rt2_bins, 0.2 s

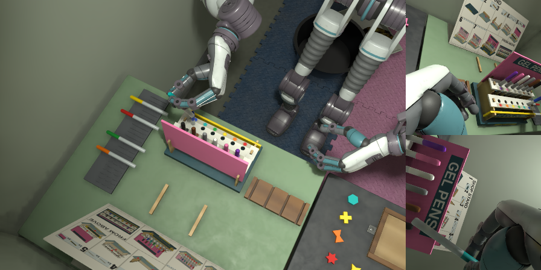R 611 -259 307, 80 -55 -25, 58 81 10, 6, tips 22 44 153, 31 70 154, 7 70 154. L 442 87 163, -13 -88 -47, -95 -3 31, 40, tips 21 -28 153, 30 -88 155, 6 -88 154. Camera 927 47 1147, -30 -22 -93, -57 82 -1

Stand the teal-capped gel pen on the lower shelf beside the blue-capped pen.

0 112 143 106 106 113 137 255 128 128 128 128 128 128 128 128 128 128 128 128 128 128 128 169 128 128 128 128 128 128 128 128 128
